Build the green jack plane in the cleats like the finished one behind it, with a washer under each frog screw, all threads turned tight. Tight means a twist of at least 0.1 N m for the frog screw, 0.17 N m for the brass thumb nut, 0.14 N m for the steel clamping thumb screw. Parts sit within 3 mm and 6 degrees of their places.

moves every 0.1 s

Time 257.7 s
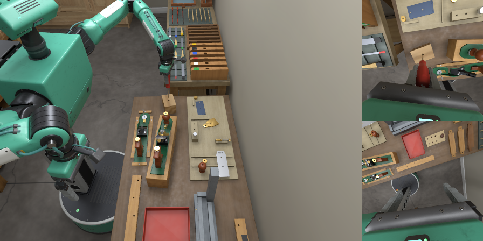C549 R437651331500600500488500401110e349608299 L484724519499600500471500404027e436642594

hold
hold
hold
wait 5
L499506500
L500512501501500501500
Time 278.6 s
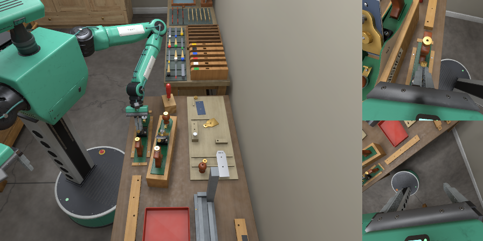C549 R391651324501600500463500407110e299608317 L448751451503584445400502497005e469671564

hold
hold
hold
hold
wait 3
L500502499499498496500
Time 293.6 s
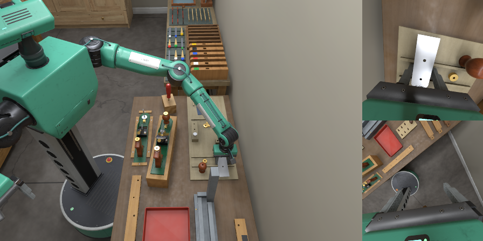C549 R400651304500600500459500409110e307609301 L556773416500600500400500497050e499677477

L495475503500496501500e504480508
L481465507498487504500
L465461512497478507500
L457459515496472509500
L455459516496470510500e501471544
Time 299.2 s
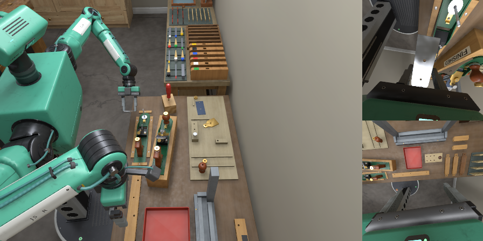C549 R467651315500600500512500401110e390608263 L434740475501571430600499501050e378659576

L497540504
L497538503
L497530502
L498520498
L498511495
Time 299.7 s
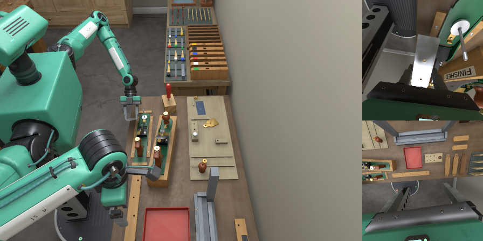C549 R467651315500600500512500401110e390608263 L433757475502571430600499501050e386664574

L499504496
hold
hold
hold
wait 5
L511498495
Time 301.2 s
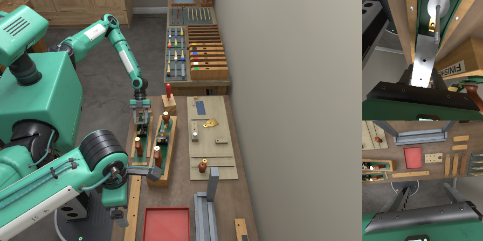C549 R467651315500600500512500401110e390608263 L448757468501572430600500501050e401667571

L500502496
hold
hold
hold
L500500499
L499501498
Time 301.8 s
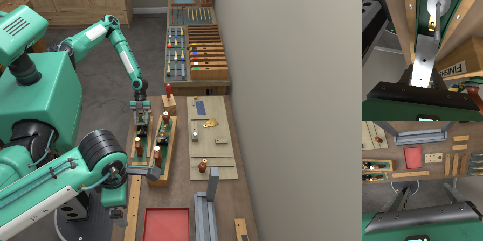C549 R467651315500600500512500401110e390608263 L448757468501571430600500501050e403667570

L499501497
L499501497
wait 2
L499499500
hold
L499500499
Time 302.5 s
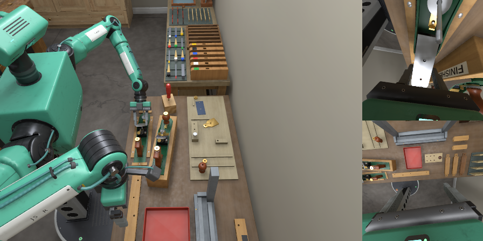C549 R467651315500600500512500401110e390608263 L448758467501572430600500501050e404668570

L499502497499501500500
L499505494
L499505494500500499500
L498504495
L499503496
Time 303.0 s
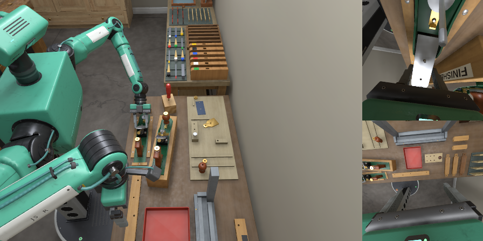C549 R467651315500600500512500401110e390608263 L448761464501571430600499501050e407670568

L499502497
hold
hold
hold
L499500499
L499501498
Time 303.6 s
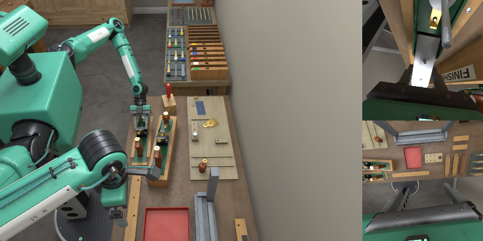C549 R467651315500600500512500401110e390608263 L448762463501571430600499501050e408670568

L499501498
L499501498
hold
hold
hold
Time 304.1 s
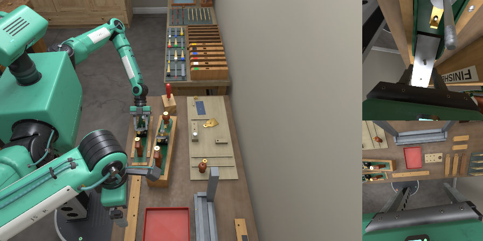C549 R467651315500600500512500401110e390608263 L448763462501571430600499501050e409671567

hold
L499499500500500500510
L499499500500500500507
hold
hold
L499495505
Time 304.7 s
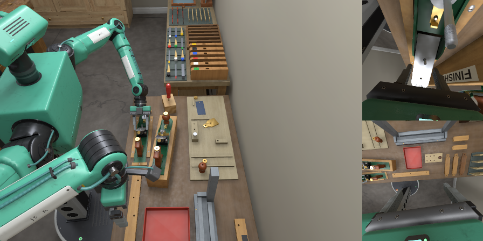C549 R467651315500600500512500401110e390608263 L447763462501571430600499501057e409671567

L499486513
L504476522501504497500
L512467528504511491500
L523464528506519484503
L533465525509528478500
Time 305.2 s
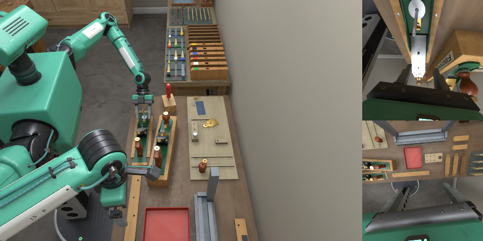C549 R467651315500600500512500401110e390608263 L453749474500575433598487485060e399664572

L540472524510534475500e514486497
L544480524511536474500e522490493
L545489525511538475500e526494491
L546496526511540476500e529496489
L547500527511542477500e531498487
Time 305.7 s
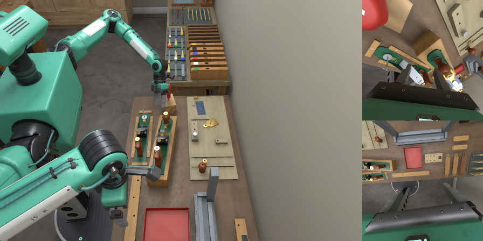C549 R467651315500600500512500401110e390608263 L477740487498587451552459425060e410659568

L548501527511543478500e532500485
L548501527511543480500e532499484
L547501526511543483500e532499482
L547502527511544485500e533500480
L547504527511545486500e533501478
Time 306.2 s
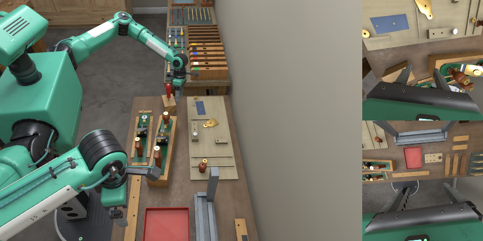C549 R467651315500600500512500401110e389608263 L503741502497596472466472410060e427659559

L544510525511543488500e531507477
L541519523510542490500e532510474
L536532521510540493500e531515471
L532542520510538494500e531524469
L528545517509535496500e527527468
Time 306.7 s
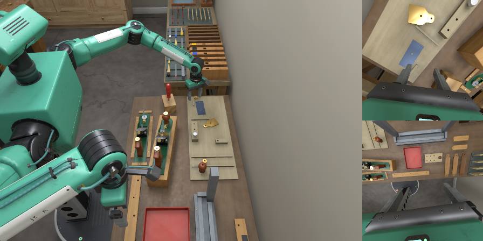C549 R467651315500600500512500401110e389608263 L525754514498600491409495459060e443665545

L523541514507530497500e522525470
L516532510505521497500
L507523505503510498500
L501513502
L499505501
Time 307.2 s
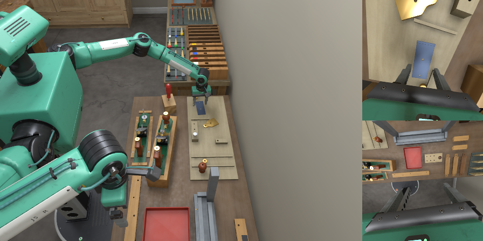C549 R467651315500600500512500401110e389609263 L533769519499600500401499489060e450675535

hold
L499500500
hold
hold
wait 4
L500508498500501499500
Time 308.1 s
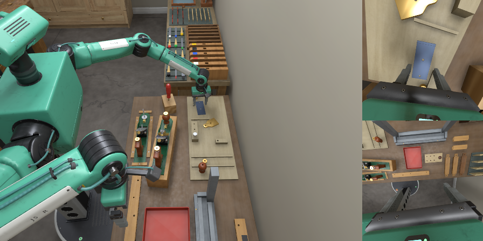C549 R467651315500600500512500401110e389608263 L533770519500600500401500489060e450675535

L502516497
L501514498
L500508499
hold
hold
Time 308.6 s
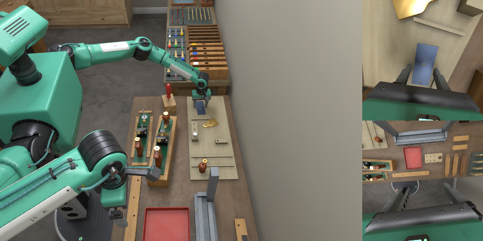C549 R467651315500600500512500401110e389608263 L534775518500600500401500490059e451679533

hold
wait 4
L499501500500500500483
hold
hold
hold
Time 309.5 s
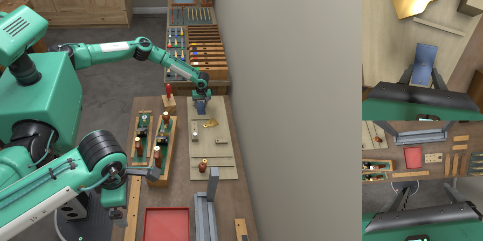C549 R467651315500600500512500401110e389608263 L534775518500600500401500490049e451679532

L498494500500500500492
L497483499500498500500
L489470496497488502500e494480514
L474461490493473505500e486475525
L463457485491461507500e477476532
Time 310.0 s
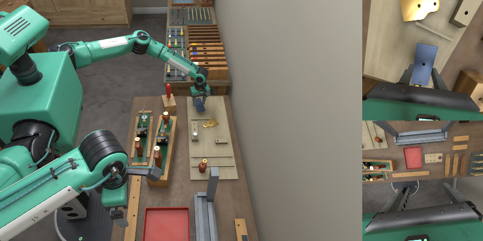C549 R467651315500600500512500401110e389608263 L529764515498600496405497470049e447671540

L458458484490456508500e472479534
L458457483489454509500e468479533
L459458482489454509500e466482531
L461458482489454509500e464483529
L459461482489454510500e462485527
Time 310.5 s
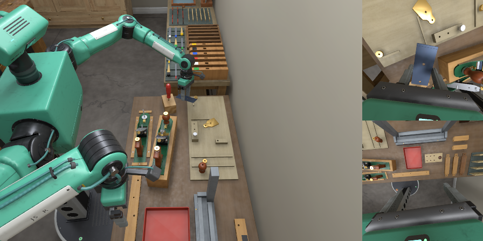C549 R467651315500600500512500401110e389608263 L507743506497596474459475412049e429660558

L458468482489455512500
L456483482489457517500
L455494481489458521500
L455497481489459523500e472500513
L454498481489460524500e471500512
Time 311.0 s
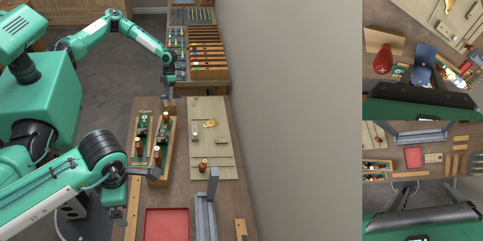C549 R467651315500600500512500401110e390608263 L484734496497588453544459420049e410657568

L454497481489460524500e468500512
L457502482489462524500
L462510483489464524500
L469524486490467523500
L476538490491472522500
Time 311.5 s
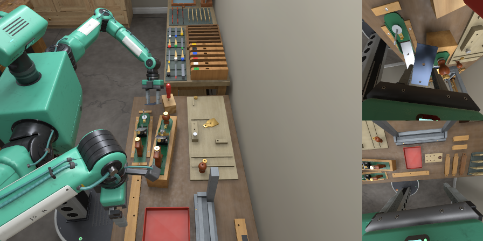C549 R467651315500600500512500401110e390608263 L463739487500576435596482478049e395660573

L484543488493479518500
L491538484496487512500
L495527483498494505500e519509494
L497518485e517507494
L499509491
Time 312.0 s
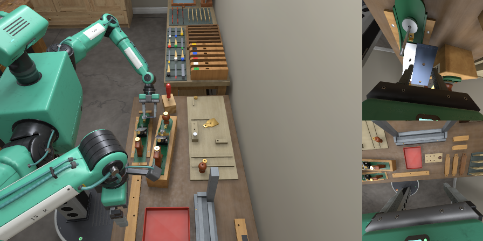C549 R467651315500600500512500401110e390608263 L459757479501571429600500501049e402667571

hold
L499499500
L499499500500500500500
L499499500
hold
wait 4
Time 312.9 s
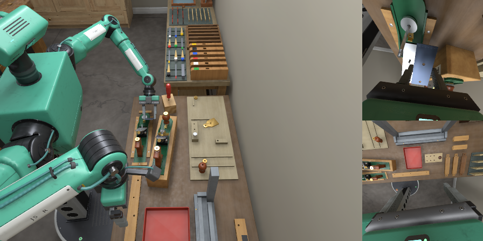C549 R467651315500600500512500401110e390608263 L459758478500571429600500501049e403667570

L490499494
L480498488
L475498486500499500500
L475499486
L483502488
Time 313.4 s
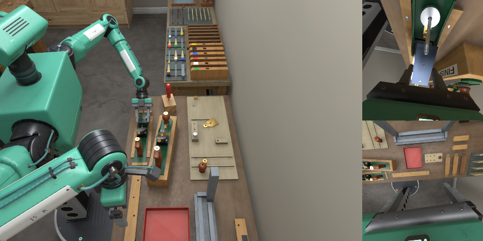C549 R467651315500600500512500401110e389608263 L448758472501571430600500501049e400667571

L492504491
hold
L499500499
hold
hold
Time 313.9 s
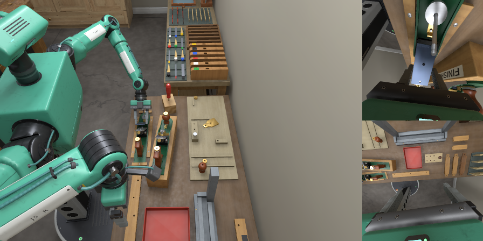C549 R467651315500600500512500401110e390608263 L448759470501571429600500501049e402668571

L499500499
L500501498
L500502498
L500502498
L499501498
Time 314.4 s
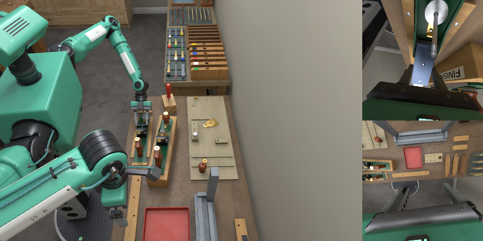C549 R467651315500600500512500401110e390608263 L448760469501571429600500501049e403668570

hold
hold
hold
L499502497
L499505494
L499506493
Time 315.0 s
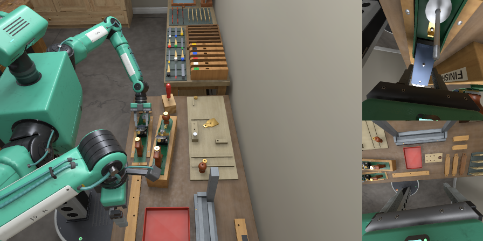C549 R467651315500600500512500401110e390608263 L448762467501571429600500501049e405669569

L499505495
L499503496
L499501498
L499500499
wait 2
L499500499
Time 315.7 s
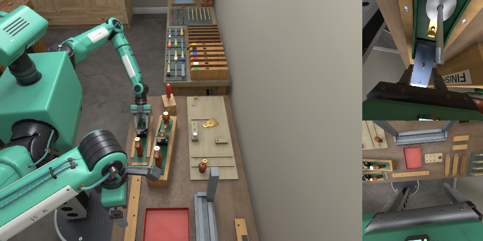C549 R467651315500600500512500401110e390608263 L448764466501571430600500501049e407670568

L499501498
hold
hold
hold
L499500500501500500510
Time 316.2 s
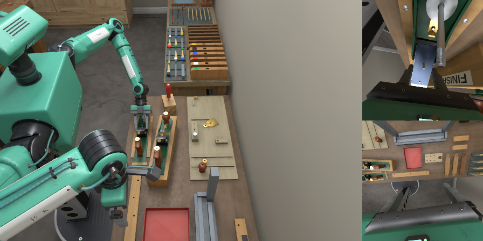C549 R467651315500600500512500401110e390608263 L448764465501571430600500501049e408671568

L499500500501500500508
L499499500500500500500
hold
L499495505e497495502
L499486513
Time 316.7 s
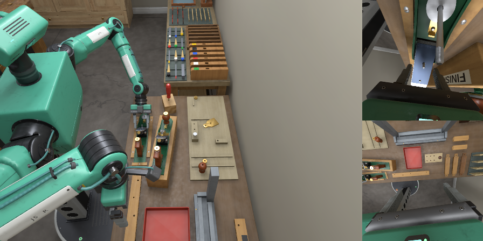C549 R467651315500600500512500401110e390608263 L448763467501571430600500501057e407670568

L501476523500501499500
L504468531501502499500
L514470529504504498482
L529479519507509495500
L544488509510513493500e535491490
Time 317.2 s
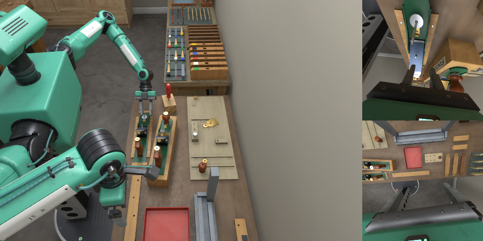C549 R467651315500600500512500401110e390608263 L457749480498576435599495491039e398663572

L554495502512516492500e552489483
L558498499513517491500
L559498498514517490500
L558497499514517490500
L559497499514517489500e549491468
